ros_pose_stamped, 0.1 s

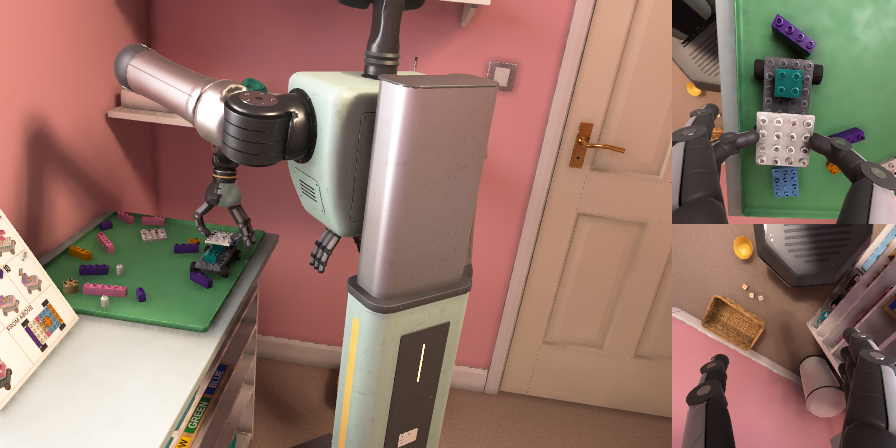R 348 -158 8, 0 0 -100, 0 100 0, 126, tips 0 -75 145, 23 74 147, 0 74 147, -23 74 147. L 461 144 75, -13 11 -98, 65 76 0, 52, tips 0 36 133, 23 -79 145, 0 -34 134, -23 -79 145. Base. Camera -818 647 716, 76 -51 -39, -52 -85 9
right_pose: {position: {x: 0.3480, y: -0.1577, z: 0.0080}, orientation: {x: 0.000, y: -1.000, z: 0.000, w: 0.001}}
right_gripper: {position: 0.1261}
right_thumb: {thumb_x: 0.0000, thumb_y: -0.0753, thumb_z: 0.1451}
right_index: {index_x: 0.0230, index_y: 0.0736, index_z: 0.1467}
right_middle: {middle_x: 0.0000, middle_y: 0.0736, middle_z: 0.1467}
right_ring: {ring_x: -0.0230, ring_y: 0.0736, ring_z: 0.1467}
left_pose: {position: {x: 0.4609, y: 0.1444, z: 0.0748}, orientation: {x: -0.342, y: -0.935, z: -0.029, w: 0.083}}
left_gripper: {position: 0.0523}
left_thumb: {thumb_x: 0.0000, thumb_y: 0.0360, thumb_z: 0.1327}
left_index: {index_x: 0.0230, index_y: -0.0791, index_z: 0.1447}
left_middle: {middle_x: 0.0000, middle_y: -0.0340, middle_z: 0.1345}
left_ring: {ring_x: -0.0230, ring_y: -0.0792, ring_z: 0.1447}
base: {forward: 0.0000, left: 0.0000, turn_left: 0.000}

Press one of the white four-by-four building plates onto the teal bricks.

right_pose: {position: {x: 0.3481, y: -0.1577, z: 0.0079}, orientation: {x: 0.000, y: -1.000, z: 0.000, w: 0.000}}
left_pose: {position: {x: 0.4609, y: 0.1442, z: 0.0740}, orientation: {x: -0.343, y: -0.935, z: -0.030, w: 0.082}}
left_gripper: {position: 0.0374}
left_thumb: {thumb_x: 0.0000, thumb_y: 0.0297, thumb_z: 0.1309}
left_index: {index_x: 0.0230, index_y: -0.0795, index_z: 0.1445}
left_middle: {middle_x: 0.0000, middle_y: -0.0245, middle_z: 0.1317}
left_ring: {ring_x: -0.0230, ring_y: -0.0795, ring_z: 0.1445}
base: {forward: -0.0001, left: -0.0001, turn_left: 0.000}
